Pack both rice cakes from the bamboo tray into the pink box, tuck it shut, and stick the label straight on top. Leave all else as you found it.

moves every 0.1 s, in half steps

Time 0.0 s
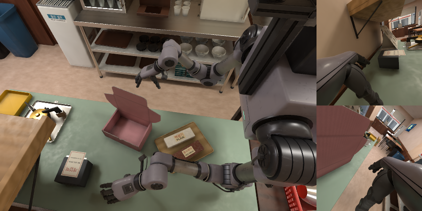C556 R489675403500600500401500517096t515488623i526605624m505606625r484606622l460602603e575674419 L457694285456587524583528549096t515512623i526395624m505394625r484394622l460398603e577682287

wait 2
R500500498498500500500
R499498494494502503500
R499498490490504503500
R499498486486506505500
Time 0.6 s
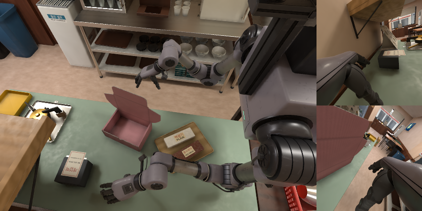C556 R489674402499600496402499518096t515488623i526605624m505606625r484606622l460602603e576674419 L457694285456587524583528549096t515512623i526395624m505394625r484394622l460398603e577682287

R498496482483508506500
R498494478479510506500
R499492474475512507500
R499490470469512507500
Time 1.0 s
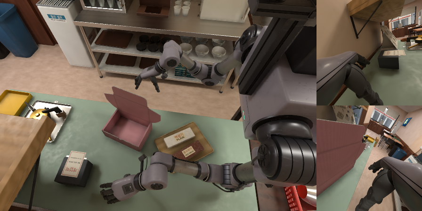C556 R489673397493598482403498525096t515488623i526605624m505606625r484606622l460602603e578675420 L457694285456587524583528549096t515512623i526395624m505394625r484394622l460398603e577682287

R500486466463514508500
R500484464458516506500
R502478460454518507500
R504476459450518505500
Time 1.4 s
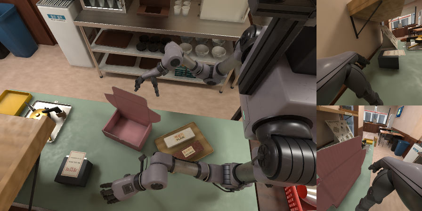C556 R488669388485588455407502536096t515488623i526605624m505606625r484606622l460602603e581675421 L457694285456587524583528549096t515512623i526395624m505394625r484394622l460398603e577682287

R506470459446520502500
R508464461439520498500
R510460461435520497500
R512456463429522493500
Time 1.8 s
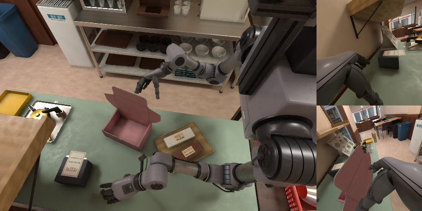C556 R490661378476562426413520545096t515488623i526605624m505606625r484606622l460602603e585675423 L457694285456587524583528549096t515512623i526395624m505394625r484394622l460398603e577682287

R515450468424522488500
R515446472420522484500
R516442478417522478500
R517440486413520473500
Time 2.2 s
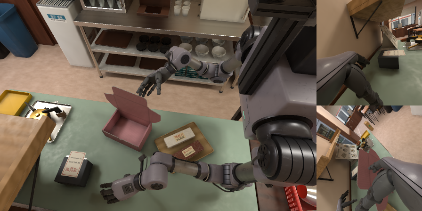C556 R492648371467517407424554537096t515488623i526605624m505606625r484606622l460602603e591675425 L457694285456587524583528549096t515512623i526395624m505394625r484394622l460398603e577682287

R517438494408518469500
R517440504404518464500
R515442510403516460500
R514446519403512456500
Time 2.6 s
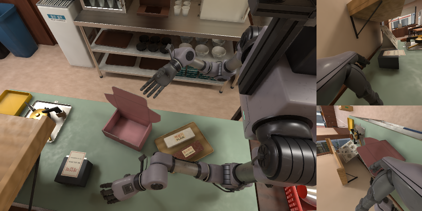C556 R495633372452466419446584497096t515488623i526605624m505606625r484606622l460602603e597674427 L457694285456587524583528549096t515512623i526395624m505394625r484394622l460398603e577682287

R513450527398510450500
R512454535394508447500
R508460541394504443500
R505464546394500443500
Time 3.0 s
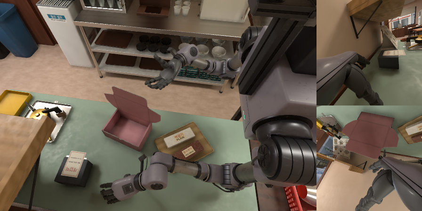C556 R497622381429442459477574437096t515488623i526605624m505606625r484606622l460602603e603672430 L457694285456587524583528549096t515512623i526395624m505394625r484394622l460398603e577682287

R501466552390498443500
R496464563381496442500
R490460575373494443500
R481454590372496451500
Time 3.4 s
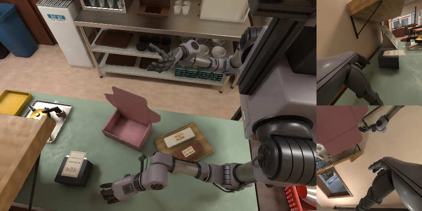C556 R495615395408461500498505400096t515488623i526605624m505606625r484606622l460602603e607669434 L457694285456587524583528549096t515512623i526395624m505394625r484394622l460398603e577682287

R472452601379500460500
R465454608392504471500
R459458611405510478500
R457468605422514480500
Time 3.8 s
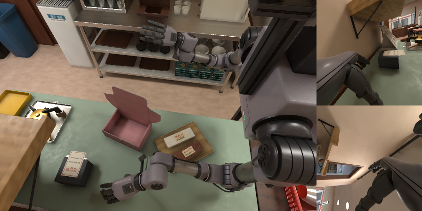C556 R488607418402494519490433426096t515488623i526605624m505606625r484606622l460602603e604666439 L457694285456587524583528549096t515512623i526395624m505394625r484394622l460398603e577682287

R454478599429514479500
R455490589439514476500
R455502575445512474500
R458512561451508471500
